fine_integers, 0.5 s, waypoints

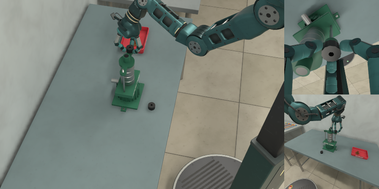R 562 182 252, 0 -1 -100, -32 -95 1, 33, tips 0 -25 152, 21 12 151, -21 12 152. Base. Camera -370 773 1363, 50 -35 -79, -57 -82 0
56157,18157,25230,30957,-5015,37,3295,0,-2549,15181,2089,1206,15137,-2140,1236,15188,0,0,0

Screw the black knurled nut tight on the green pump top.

56269,18159,25252,29370,11130,19,3254,0,-2288,15282,1843,1126,15300,-1889,1053,15290,0,0,3
